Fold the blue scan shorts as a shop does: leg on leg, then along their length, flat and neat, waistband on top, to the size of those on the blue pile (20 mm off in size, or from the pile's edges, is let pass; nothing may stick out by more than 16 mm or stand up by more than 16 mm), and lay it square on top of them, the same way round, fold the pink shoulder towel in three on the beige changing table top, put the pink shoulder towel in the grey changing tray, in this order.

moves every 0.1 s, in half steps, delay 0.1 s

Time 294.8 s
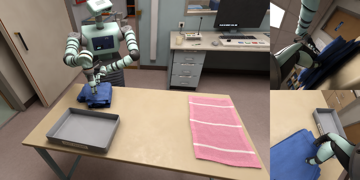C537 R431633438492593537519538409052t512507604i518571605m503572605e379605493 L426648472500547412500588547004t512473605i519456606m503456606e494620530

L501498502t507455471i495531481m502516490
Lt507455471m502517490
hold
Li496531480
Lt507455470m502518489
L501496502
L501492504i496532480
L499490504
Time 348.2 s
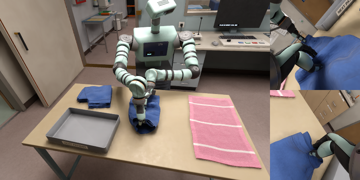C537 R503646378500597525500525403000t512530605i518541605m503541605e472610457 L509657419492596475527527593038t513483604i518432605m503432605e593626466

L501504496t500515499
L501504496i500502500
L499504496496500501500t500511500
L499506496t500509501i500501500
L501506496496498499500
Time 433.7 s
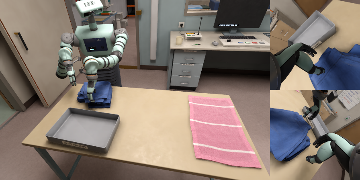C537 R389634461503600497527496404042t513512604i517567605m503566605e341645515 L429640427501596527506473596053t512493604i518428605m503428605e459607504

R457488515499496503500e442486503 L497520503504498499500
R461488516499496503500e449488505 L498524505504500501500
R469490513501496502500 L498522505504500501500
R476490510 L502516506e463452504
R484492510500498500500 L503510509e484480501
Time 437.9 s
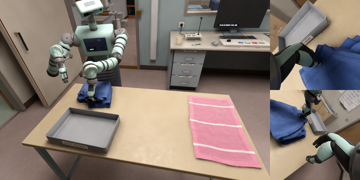C537 R375631465501600497531496405042t513512604i517567605m503566605e324641517 L427649433502594535505465594002t512470606i518455606m503457607e459614505

Lt503469486i498517491m501511493
Lt506456474i496526485m502516490
Lt507454469i497529482m501518488
hold
L502496506
L503496508
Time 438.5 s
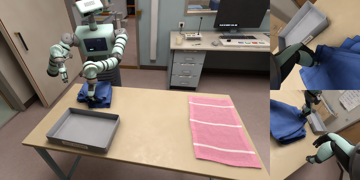C537 R375631465501600497531496405042t513512604i517567605m503566605e324641517 L427649433502594535505465594000t512468605i518457606m503458606e459614505

Lt508455469
hold
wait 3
L501496504
L501492504498500501500
L502484506
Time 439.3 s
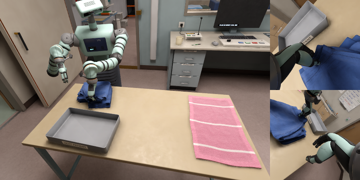C537 R375631465501600497531496405042t513512604i517567605m503566605e324641517 L427648433502594535505465594000t511468605i518457606m503458606e459614506

L502478506498500501500
L501470508496502499500
L501464510494502500500
L500462511494500500500
L500460513492500501500
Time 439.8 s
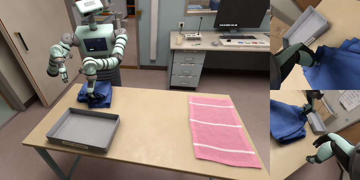C537 R375631465502600497531496405042t513512604i517567605m503566605e324641517 L427642434502595531506469595000t511468605i518457606m503458606e460615506

L501458516490500501500e515504499
L502458518490500501500e523502498
L501462521490500501500e523500498
L501466521492500501500e517502500
L500472519494500500500
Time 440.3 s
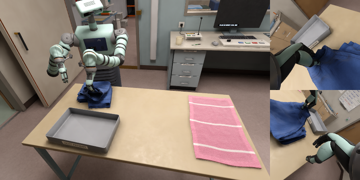C537 R375631465501600497531496405042t513512604i517567605m503566605e324641517 L427632437501598522506478597000t511468605i518457606m503458606e465617506

L501478515494500500500
L500484511
L501490508498500501500
L502494506
hold
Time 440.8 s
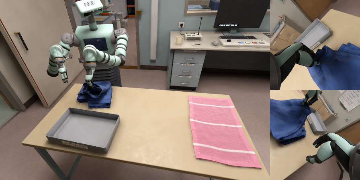C537 R375631465501600497531496405042t513512604i517567605m503566605e324641517 L427628440501599517506483598000t511468605i518457606m503458606e466618506

hold
L500492506
L501488508496500501500
L500484513494500500500
L501480516492500501500
L501474521490500501500
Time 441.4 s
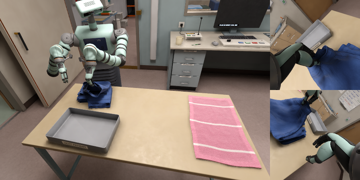C537 R375631465501600497531496405042t513512604i517567605m503566605e324641517 L427626441501599515506485599000t511468605i518457606m503458606e466619507

L500470525487500500500
L500466530484500501500
L499466532484500501500
L499468534484500501500
L498468537484500501500
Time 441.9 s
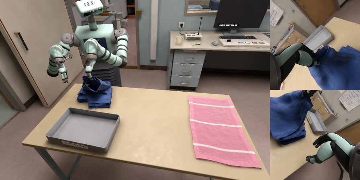C537 R375631465502600497531496405042t513512604i517567605m503566605e324641517 L426619447500600501506499600000t511468605i518457606m503458606e468623508

L499470539485500501500
L499472539485500501500
L499472540485500501500e515504501
L500474542485500501500e531494498
L500478542485500501500e535490498
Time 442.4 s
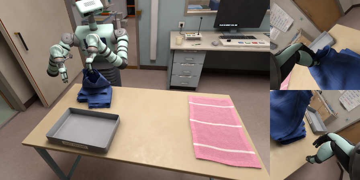C537 R375631465502600497531496405042t513512604i517567605m503566605e324641517 L425611456499599485506515599000t511467605i518457606m503458606e470626510

L499482545485500501500e535488498
L499486545487500500500e537486498
L499488545487500500500e539480497
L499488545487500500500e539476497
L499490545490502501500e539472495
